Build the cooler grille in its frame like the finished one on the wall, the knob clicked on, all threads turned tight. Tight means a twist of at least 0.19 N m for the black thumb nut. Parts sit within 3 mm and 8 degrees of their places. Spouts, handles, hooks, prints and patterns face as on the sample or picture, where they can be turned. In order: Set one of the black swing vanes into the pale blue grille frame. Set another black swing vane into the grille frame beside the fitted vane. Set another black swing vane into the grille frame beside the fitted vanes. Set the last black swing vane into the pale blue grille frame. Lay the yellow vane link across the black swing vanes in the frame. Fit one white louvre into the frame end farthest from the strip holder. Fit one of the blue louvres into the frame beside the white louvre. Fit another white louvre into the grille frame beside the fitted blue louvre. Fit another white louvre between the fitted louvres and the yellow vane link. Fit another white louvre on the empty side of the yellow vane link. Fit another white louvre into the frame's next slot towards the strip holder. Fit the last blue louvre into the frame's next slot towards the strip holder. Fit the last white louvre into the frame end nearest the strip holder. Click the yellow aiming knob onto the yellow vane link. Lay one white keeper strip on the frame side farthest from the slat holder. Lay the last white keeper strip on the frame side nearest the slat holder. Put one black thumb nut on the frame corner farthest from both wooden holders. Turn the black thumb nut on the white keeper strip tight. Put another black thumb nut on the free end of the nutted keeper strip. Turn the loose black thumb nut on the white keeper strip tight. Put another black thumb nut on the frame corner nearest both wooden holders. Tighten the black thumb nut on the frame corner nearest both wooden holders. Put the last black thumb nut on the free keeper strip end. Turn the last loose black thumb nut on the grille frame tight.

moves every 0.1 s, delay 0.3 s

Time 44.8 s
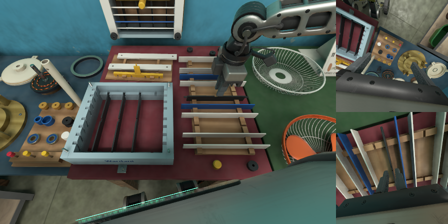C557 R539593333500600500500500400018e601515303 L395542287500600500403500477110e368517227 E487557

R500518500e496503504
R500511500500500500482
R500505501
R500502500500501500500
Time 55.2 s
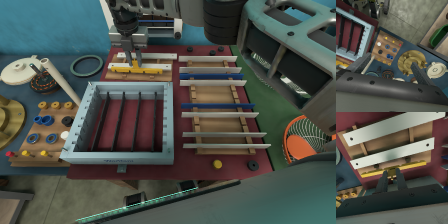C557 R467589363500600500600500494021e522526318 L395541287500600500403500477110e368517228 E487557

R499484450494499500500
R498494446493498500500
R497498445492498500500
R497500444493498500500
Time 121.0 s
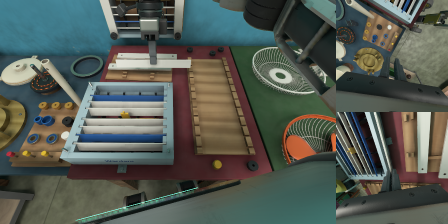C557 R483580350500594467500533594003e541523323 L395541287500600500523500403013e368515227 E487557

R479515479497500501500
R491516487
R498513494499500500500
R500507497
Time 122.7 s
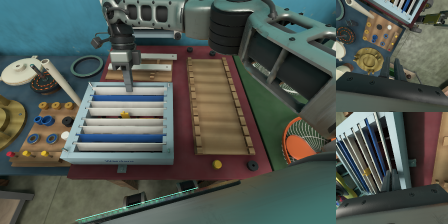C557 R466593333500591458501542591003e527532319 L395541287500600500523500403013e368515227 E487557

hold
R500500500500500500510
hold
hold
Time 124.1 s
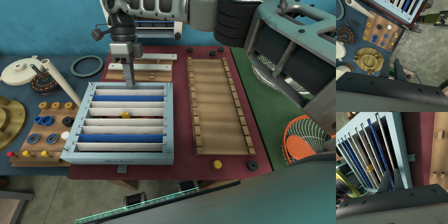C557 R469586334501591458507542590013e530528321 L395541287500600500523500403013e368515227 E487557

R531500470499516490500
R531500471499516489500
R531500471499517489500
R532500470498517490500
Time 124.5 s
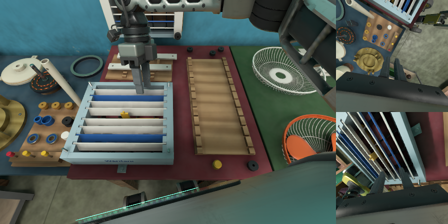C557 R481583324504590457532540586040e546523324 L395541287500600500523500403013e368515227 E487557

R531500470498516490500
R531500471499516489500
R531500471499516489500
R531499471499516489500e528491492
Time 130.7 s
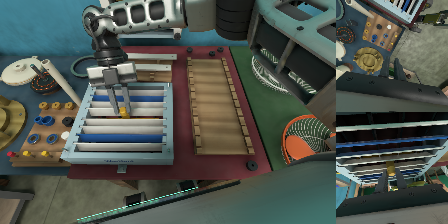C557 R466588308510583445598500518021e528525320 L395542287500600500523500403013e368516227 E487557

R500512500
R500512500
hold
hold
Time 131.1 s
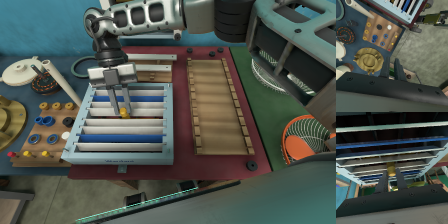C557 R465588309510582444598500518021e527526320 L395542287500600500523500403013e368516227 E487557

R500507500
R500503500501500500514
R500502500
R500499499
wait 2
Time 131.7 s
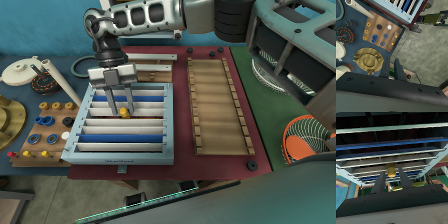C557 R466588308511582444598499518035e527526320 L395542287500600500523500403013e368515227 E487557

hold
R500499500
R500490500
R500481500
R500481500
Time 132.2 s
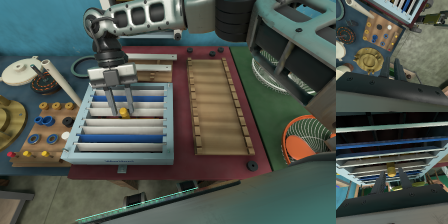C557 R466588308510582444598500518035e527526320 L395542287500600500523500403013e368515227 E487557

R500487500
R500494500500500500500
R500498500
hold
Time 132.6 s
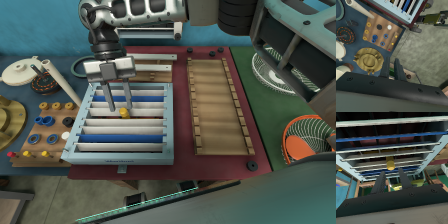C557 R466582308510583445598500518035e528523320 L395542287500600500523500403013e368515227 E487557

hold
B500500505
B500500518
R499500500 L499500499 B500500536
B500500552
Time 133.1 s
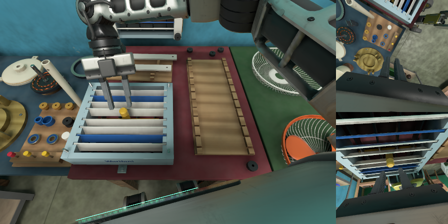C557 R466581308510583445598500518035e528522320 L395542287500600500523500403013e368516227 E487557

R499500499 B500500560
L500500499 B500500559
B500500550
B500500536
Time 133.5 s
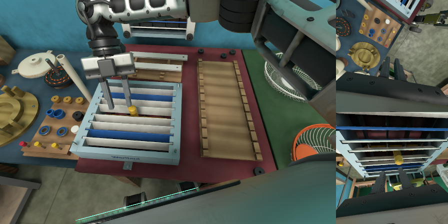C557 R465581308510583445598500518035e528522320 L395542287500600500523500403013e368516226 E487557

L501500501 B500500517
hold
R501500501 L501500502
hold
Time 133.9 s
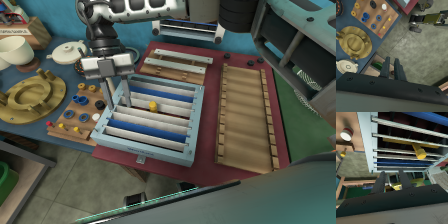C557 R465581308511583445598500518035e528522320 L395542287500600500523500403013e368516226 E487557

hold
hold
R503500505501498501511
R507501511502495502500
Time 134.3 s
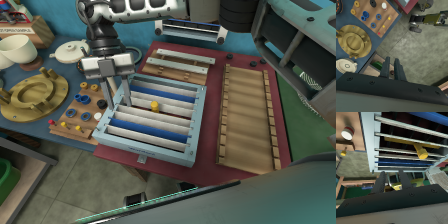C557 R466581308510583445598500518035e528522320 L395542287500600500523500403013e368516227 E487557

R513501520504491503500
R517501527506487505500
R521501533506485506500
R522502536507484506500
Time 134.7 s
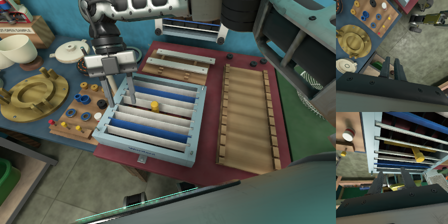C557 R468581312511584447597501523046e529521321 L395542287500600500523500403013e368516227 E487557

R523502537507483506500
R523502537507483507500
R522502537507483507500
R522502537508483506500
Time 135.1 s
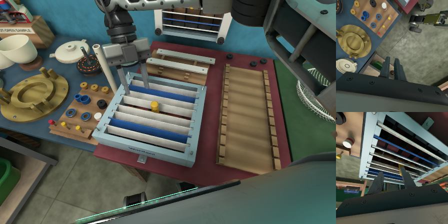C557 R476581326514590458590506544046e533520322 L395542287500600500523500403013e368516227 E487557

R522501536508483506500
R522501537507484507500
R521501537507484507500
R521502537508483506500
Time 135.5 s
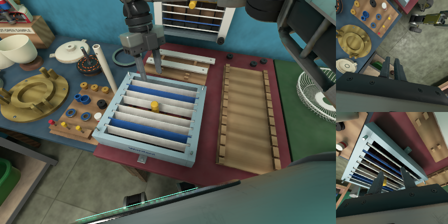C557 R486582341514595472575508566046e540519323 L395542287500600500523500403013e368516227 E487557

R521501536508483506500
R521502536507483507500
R521504537507483507500
R520508535507484506500
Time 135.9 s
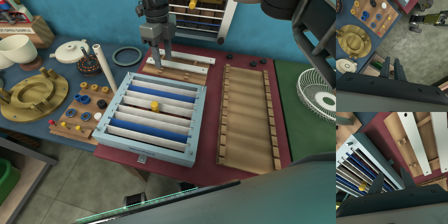C557 R495583357510598485556507583046e546518323 L395542287500600500523500403013e368516227 E487557

R516515530506486505500
R512522523505489504500
R507523512503494503500
R503519504
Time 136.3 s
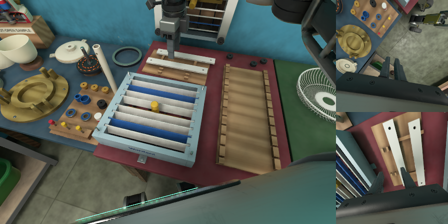C557 R504585372503600496535502594046e552520324 L395542287500600500523500403013e368516227 E487557

R500515500
R499513500
R499508500
hold
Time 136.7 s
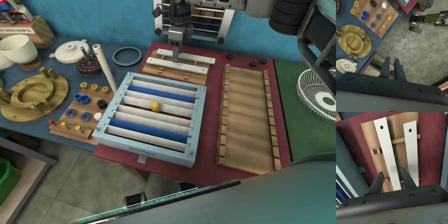C557 R506594377500600500527500596046e554525324 L395542287500600500523500403013e368516227 E487557

hold
R500503500
R500508500
R500513500
R500515500
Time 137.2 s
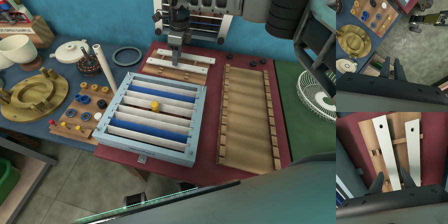C557 R506597377500600500527500596046e553527324 L395542287500600500523500403013e368516227 E487557

R500512500
R500508500500500500460
R500503500500500499460
R500501500500501500460
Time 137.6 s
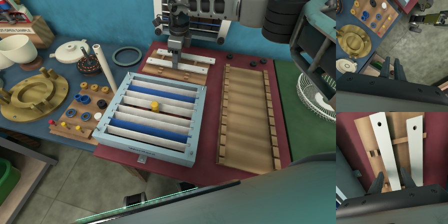C557 R506601377500600500527500596046e552529324 L395542287500600500523500403013e368516227 E487557

hold
R500500500500500500500
hold
hold
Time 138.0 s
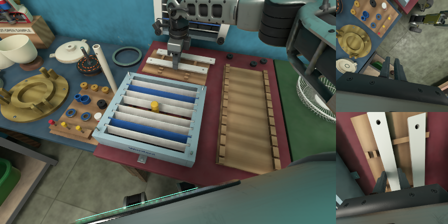C557 R506603377500600500528500596030e551531324 L395542287500600500523500403013e368516227 E487557

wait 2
R500493500
R500485500
R499471499500501500500
R497461497500502500500
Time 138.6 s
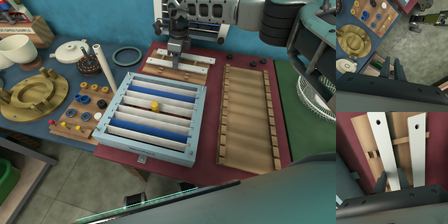C557 R506603377500600500528500596030e551531323 L395542287500600500523500403013e368516227 E487557

R491459491500508500500
R485465483500514500500e503475499
R480478479500517500500e500483499
R479489478500518500500e496490500
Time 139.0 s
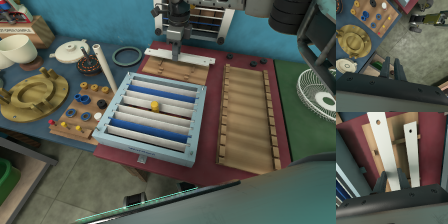C557 R505590376500600500530500595030e553525324 L395542287500600500523500403013e368516227 E487557

R479498478499518500500
R479499478500519500500
R479499478500519500500
R479499478500518500500
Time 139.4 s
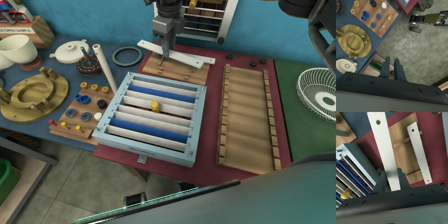C557 R497582367500600500553499585030e554517323 L395542287500600500523500403013e368516227 E487557

R479500478499518500500
R479499478500519500500
R479499477500519500500
R480499478500519501500
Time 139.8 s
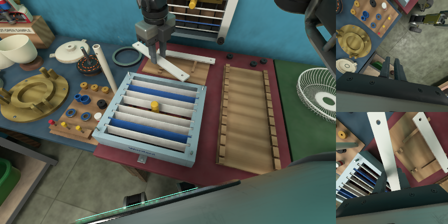C557 R488582358501600500574499568030e551516323 L395542287500600500523500403013e368516227 E487557

R479499478500518501500
R479499478500518500500
R479499477500519500500
R479500478500519500500
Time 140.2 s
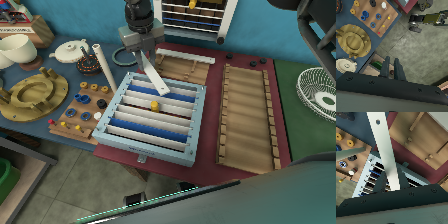C557 R479582348500600500590500545030e546514323 L395542287500600500523500403013e368516227 E487557

R479499478500519500500
R479499478500519500500
R479499478500518500500
R480500478500518500500
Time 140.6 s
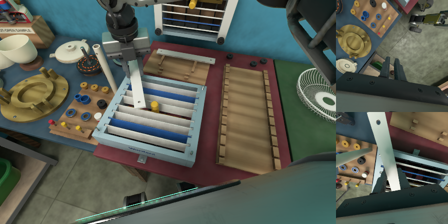C557 R470582339500600500598500519030e540513322 L395542287500600500523500403013e368516227 E487557

R480500479500518500500
R482501480500517500500e482495494
R486505485500513500500
R491509490500508501500
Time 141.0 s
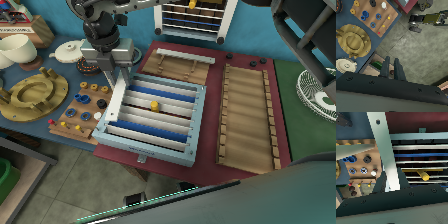C557 R461581329500600500600500492030e532512320 L395542287500600500523500403013e368516227 E487557

R496508495499504501500
R499505499
R500502500500500500500
R500501500
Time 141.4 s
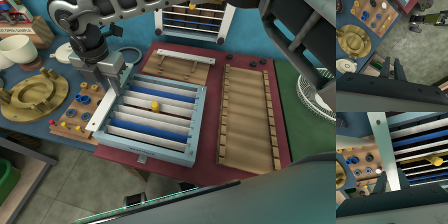C557 R456584324500600500597500475030e526511318 L395542287500600500523500403013e368516227 E487557

hold
hold
R501503500500500499500
R501508500
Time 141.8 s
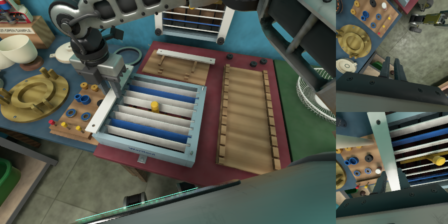C557 R456585323500600500597500475030e526512319 L395542287500600500523500403013e368516227 E487557

R500511500
R500512500
R500511500
R500508500
hold
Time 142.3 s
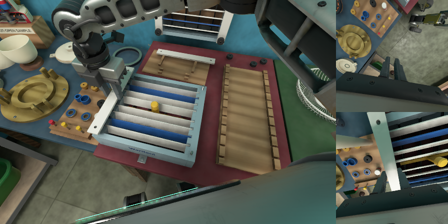C557 R456588323501600500597499475030e525514318 L395542287500600500523500403013e368516227 E487557

hold
hold
R500500500500500500512
hold
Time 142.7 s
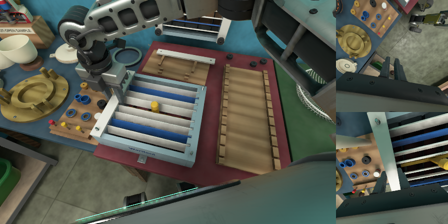C557 R456591323501600500597499475030e525516319 L395542287500600500523500403013e368516227 E487557

hold
hold
R500496500
R500489500
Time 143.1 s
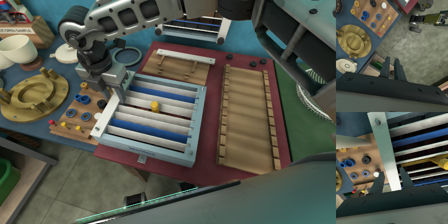C557 R456591324501600500597499475042e525516319 L395542287500600500523500403013e368516227 E487557

R502483502499497499500
R507480507499491498500
R511484511499486496500
R513492512499483496500
R513498513499482495500
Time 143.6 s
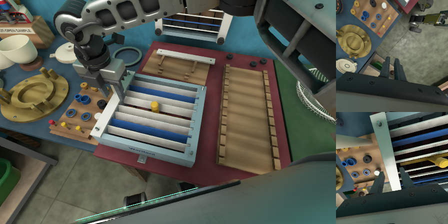C557 R456587324501600500597499476042e525514319 L395542287500600500523500403013e368516227 E487557

R514500514499481495500
R514500514498481495528
R514500514498481496500
R514500514499481496500
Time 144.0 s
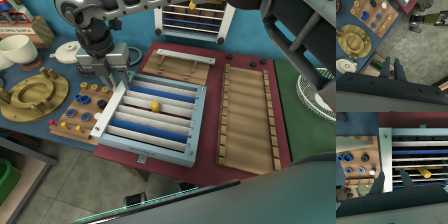C557 R462583329507600499600493499042e527512319 L395542287500600500523500403013e368516227 E487557

R514500514499481495500
R514499514499482495500
R514500514499482495500
R514500514499481495500
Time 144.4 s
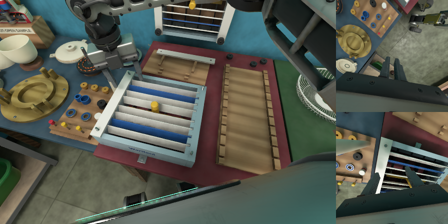C557 R467583335514599500595487528070e529513320 L395542287500600500523500403013e368516227 E487557

R513500514499481495500
R513499514499481496500
R514499514498481496500
R514499514498481495500
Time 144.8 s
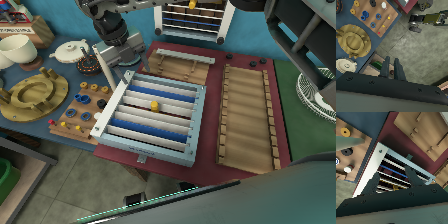C557 R473583341521598503583481552070e530513320 L395542287500600500523500403013e368516227 E487557

R513500515499482495500
R513500515499482495500
R513499515499481496500
R513499515499481496500
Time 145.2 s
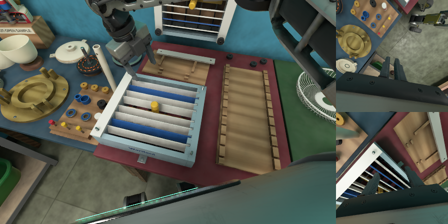C557 R479583347526596507564478574070e532513321 L395542287500600500523500403013e368516227 E487557

R513499514499481495500
R513500514499481495500
R513499515499482495500
R513499515498482496500
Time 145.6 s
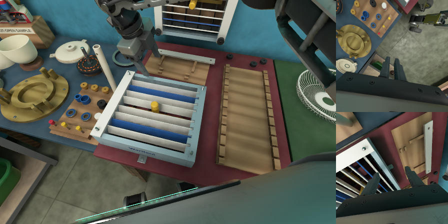C557 R485582353529595513540475588070e534513321 L395542287500600500523500403013e368516227 E487557

R513499515498481496500
R513500514499481495500
R512500515499481495500
R512500514499481495500
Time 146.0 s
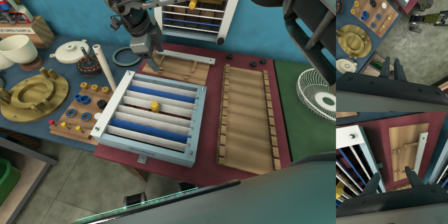C557 R490582359531593520512475596070e537512322 L395542287500600500523500403013e368516227 E487557

R513499515499482496500
R512499515498482496500
R512500515498481495500
R512500514499481495500
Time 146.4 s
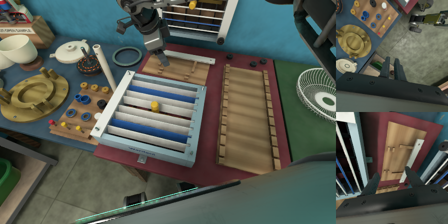C557 R496582365531591527483477596070e542511322 L395542287500600500523500403013e368516227 E487557

R513499514499481495500
R512499515499482496500
R512500515499482496500
R512500514499481495500
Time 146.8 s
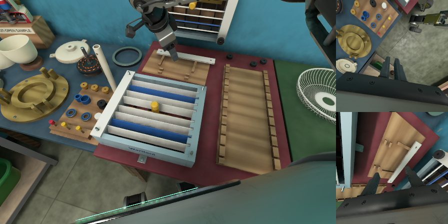C557 R501582372529590533456482588070e547511322 L395542287500600500523500403013e368516227 E487557

R512500514499481495500
R511500514498481496500
R511500515498482496500
R512500515499482495500
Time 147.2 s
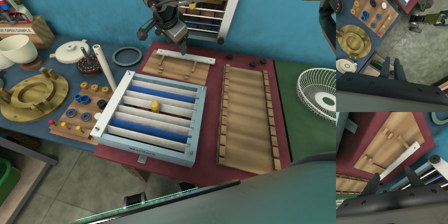C557 R506582378525588539433487573070e552510322 L395542287500600500523500403013e368516227 E487557

R512501514499481495500
R512505516499481495500e510502499
R513512520499482496500e507506500
R510513517499486497500
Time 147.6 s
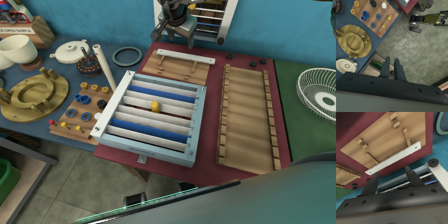C557 R511582384520588543415493552070e557511322 L395542287500600500523500403013e368516227 E487557

R506508509
hold
hold
hold
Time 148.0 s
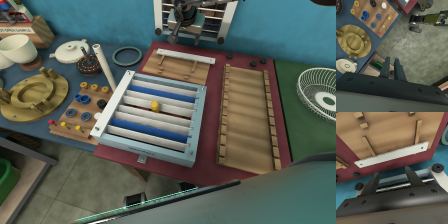C557 R516585391514588546404500529070e561513322 L395542287500600500523500403013e368516227 E487557

R502513506
R504526513500499500500
R505532515
R503528514
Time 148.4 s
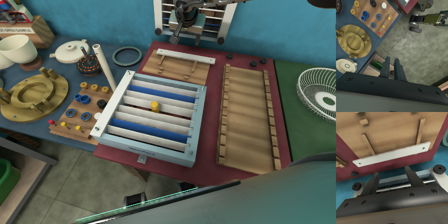C557 R516586392513588546404500528070e561513322 L395542287500600500523500403013e368516227 E487557

R503523511
R502517507
R500511500
R497506492
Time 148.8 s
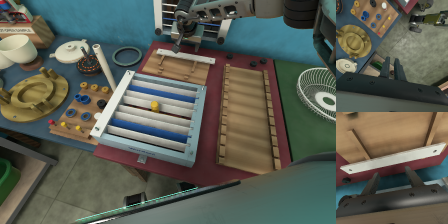C557 R518599398513588546404500527070e557522323 L395542287500600500523500403013e368515227 E487557

R496502486
R495502483
R495502482
R495502482
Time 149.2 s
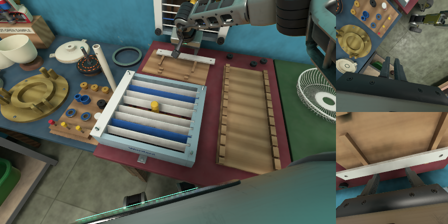C557 R518603397513588547404500527070e555525324 L395542287500600500523500403013e368516227 E487557

R496502483
R497501485
R498501491
hold
